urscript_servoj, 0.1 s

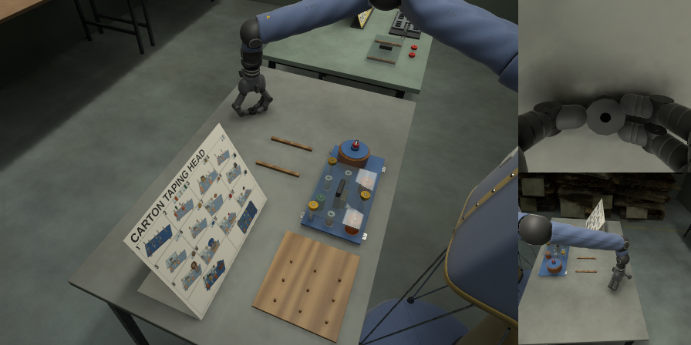R joints 101 19 -127 63 -64 24 -109, 985 -220 5, 0 0 -100, -43 -90 0, 30, tips 0 -28 158, 15 25 160, -15 24 160. Torso joints 647. Base. Camera 285 739 903, 39 -57 -73, -82 -57 0
servoj([1.7629, 0.3329, -2.2132, 1.0935, -1.1192, 0.4141, -1.8959])
rq_move(205)
set_thumb([0.000, -0.028, 0.158])
set_index([0.015, 0.025, 0.160])
set_middle([-0.015, 0.024, 0.160])
set_torso([0.647])
set_base([0.000, 0.000, 0.0000])

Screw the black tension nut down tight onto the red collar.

rq_move(229)
set_thumb([0.000, -0.022, 0.156])
set_index([0.015, 0.019, 0.158])
set_middle([-0.015, 0.019, 0.158])
set_base([0.000, 0.000, -0.0002])
